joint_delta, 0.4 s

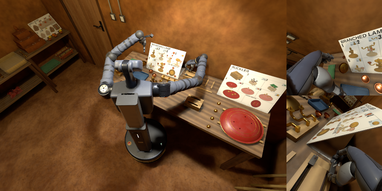R joints 54 60 -40 51 105 -83 -77, 556 -509 77, 2 4 -100, 52 85 5, 28, tips 14 25 124, 24 68 125, 6 68 125, -10 42 57, -22 42 52. L joints 103 3 -71 71 61 -97 62, 608 -54 354, 0 0 -100, -100 0 0, 96, tips 15 12 123, 21 -106 124, 4 -106 125, -13 -107 122, -28 -104 102. Torso joints 610. Base. Camera -578 -211 1165, 59 13 -80, 6 -99 -12

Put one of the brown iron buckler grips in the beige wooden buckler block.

R549520476522508474535485t502518495i499492498m500494498r500500499l500500500 L500500500500500500500500
